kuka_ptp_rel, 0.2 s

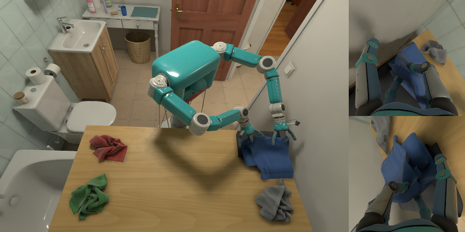R joints 86 16 -82 78 41 -75 -54, 591 28 949, 71 1 -71, -57 59 -56, 2, tips 0 2 119, 75 0 122, 0 17 119, -77 0 122. L joints 88 43 -108 66 -130 8 60, 727 187 946, 75 -37 -54, 45 -31 84, 2, tips 0 9 122, 76 0 122, 0 -7 117, -76 0 122. Torso joints 449. Base. Camera 588 -670 1881, -40 40 -82, 67 74 4

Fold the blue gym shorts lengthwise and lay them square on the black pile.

R: PTP_REL {A1 0.19, A2 -3.00, A3 -0.37, A4 -2.26, A5 0.87, A6 -2.27, A7 0.43}
R: GRIP(0.0)
L: PTP_REL {A1 -0.48, A2 1.75, A3 -1.05, A4 1.69, A5 0.55, A6 -2.17, A7 -0.71}
L: GRIP(0.0)
